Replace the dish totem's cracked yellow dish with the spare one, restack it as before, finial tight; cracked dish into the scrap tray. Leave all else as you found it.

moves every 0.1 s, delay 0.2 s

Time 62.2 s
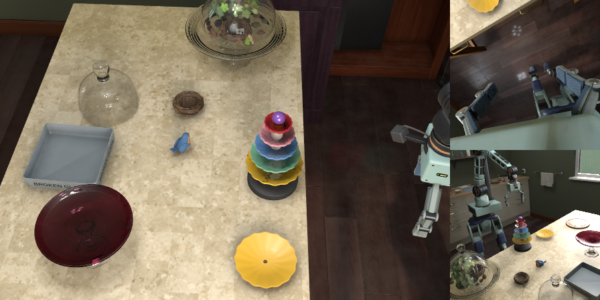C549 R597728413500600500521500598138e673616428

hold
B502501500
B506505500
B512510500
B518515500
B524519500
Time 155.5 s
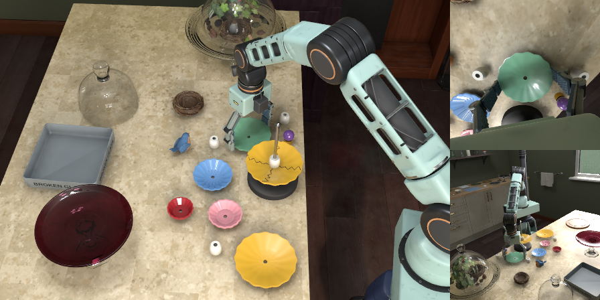C549 R513779504500600500575500566116e550656444

hold
hold
hold
hold
hold
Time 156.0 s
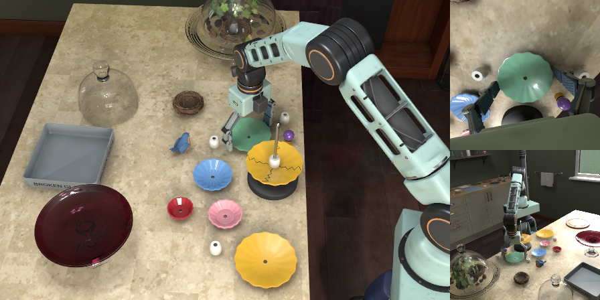C549 R513779504500600500575500566133e549657444

R500495500
R500486500
R502475497
R504464491
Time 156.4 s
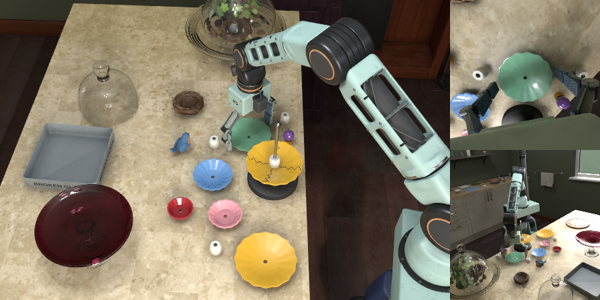C549 R513775504500600500575500566133e550655443

R507458483
R510457476
R511459472500500500460
R512460472499500500460
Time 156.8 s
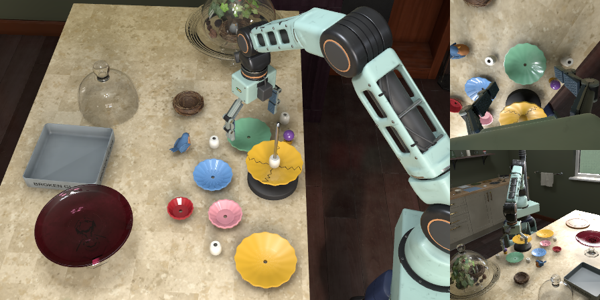C549 R516759497500600501575500566133e556642435

R513460471499500500460
R513460471499500499460
R512460471499500499460
R512460472499500499460
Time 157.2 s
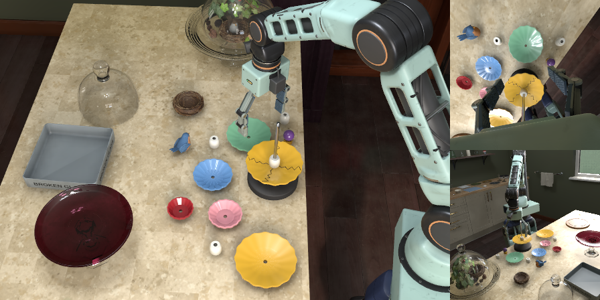C549 R522742485499600501575500566095e566629422

R512462473499500499463
R510466476
R508474481
R505482487
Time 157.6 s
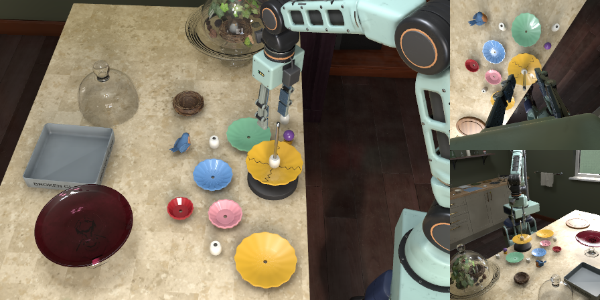C549 R527725473500600501575500566044e578620410

R503490493
R501496498
hold
hold
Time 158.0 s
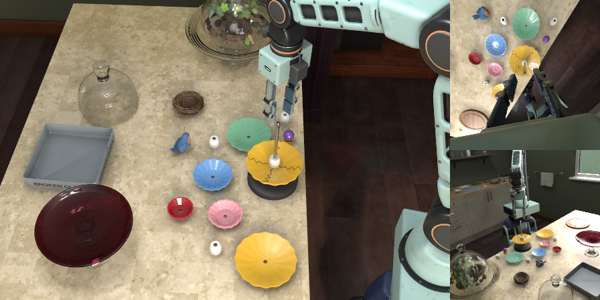C549 R529720469500600500575500566044e582618407

hold
R500510500
R500522500
R499534500
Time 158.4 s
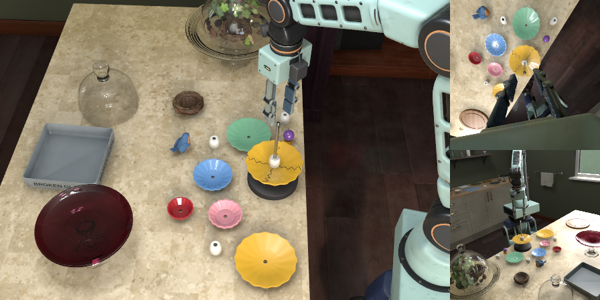C549 R529721469500600500575500566044e581619408

R499541500
R500545500
R501545500
R501543500
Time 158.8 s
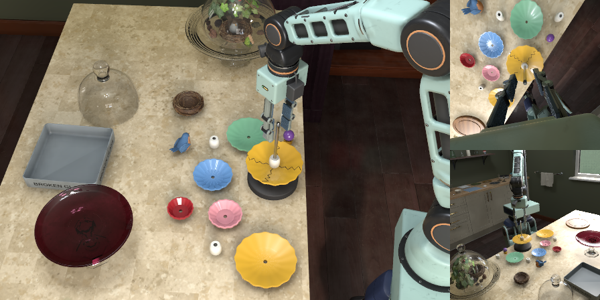C549 R528739469501600500575500566044e575622412

R500538500
R500529500
R500519500
R500509500
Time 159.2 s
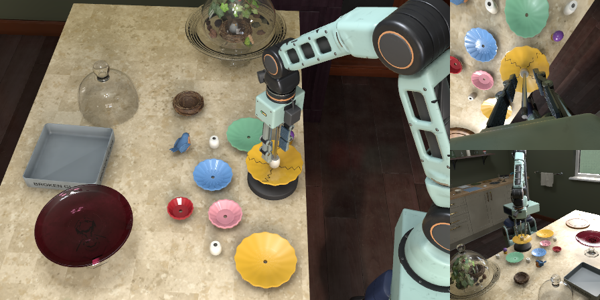C549 R528756469501600500575500566044e567626418

hold
hold
R500499500500500500476
hold
R500500500
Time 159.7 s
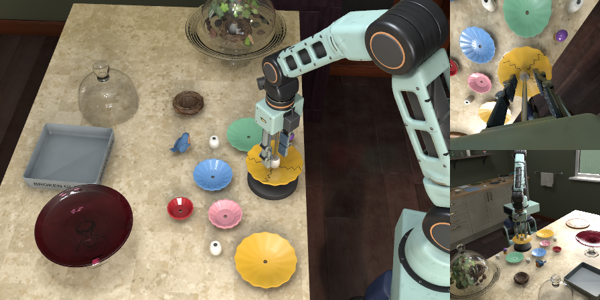C549 R528757469500600500575500566044e566627419

hold
hold
hold
hold
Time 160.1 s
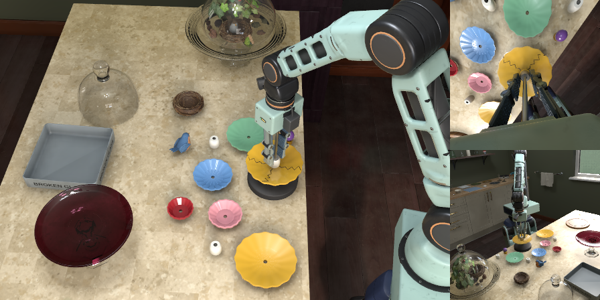C549 R528757469500600500575500566026e566627418

hold
R500492500
R500483500
R500471500
R500461500
R500453500
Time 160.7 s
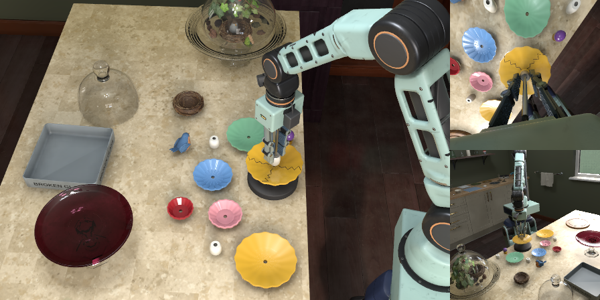C549 R528752469500600500575500566026e570625416

R500449500
R500447500500500500500
R500448500
R500453500
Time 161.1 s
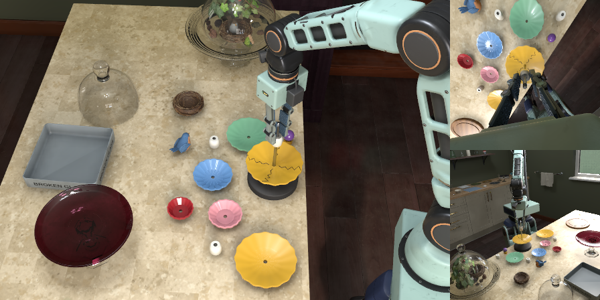C549 R528731469500600500575500566026e579620409

R500458499
R499467495
R499479491
R500498487
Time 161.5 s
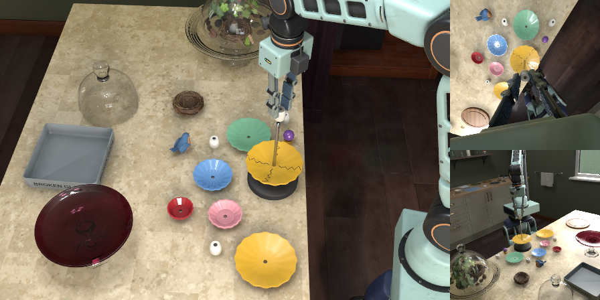C549 R529711469500600500575500566026e585617405

R500516483
R500531480
R500541479
R501546479
